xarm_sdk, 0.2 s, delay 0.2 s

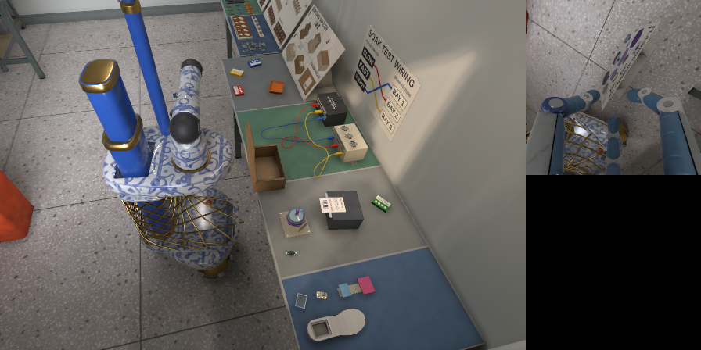R -94 535 516, -33 -6 -94, 93 17 -34, 46, tips 0 -31 146, 27 15 146, -26 15 146. Base. Camera 273 -845 1808, 6 60 -80, 100 -5 4
arm.set_servo_cartesian([-93.7, 535.0, 515.9, -160.3, 0.0, 100.5])
arm.set_gripper_position(274)
arm.move_thumb(0.0, -30.9, 146.3)
arm.move_index(27.3, 15.4, 146.4)
arm.move_middle(-26.5, 15.2, 146.5)
base.move(0.0, 0.0, 0.0)

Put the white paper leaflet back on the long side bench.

arm.set_servo_cartesian([-93.8, 534.8, 472.7, -160.3, 0.1, 100.5])
arm.set_gripper_position(273)
arm.move_thumb(0.0, -31.0, 146.3)
arm.move_index(27.2, 15.3, 146.3)
arm.move_middle(-26.5, 15.2, 146.4)
